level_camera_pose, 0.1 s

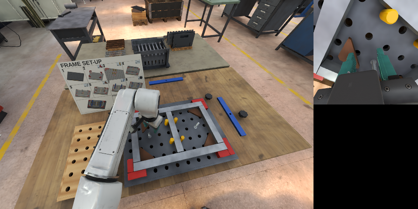R -27 500 210, 0 100 0, 83 0 -55, 47. Base. Head -12 55. Camera 543, 0 82 57, 100 0 0
R493625302500600500583500445047 B500500500 E500500

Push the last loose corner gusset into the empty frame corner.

R496628301500600500583500445047 E501500
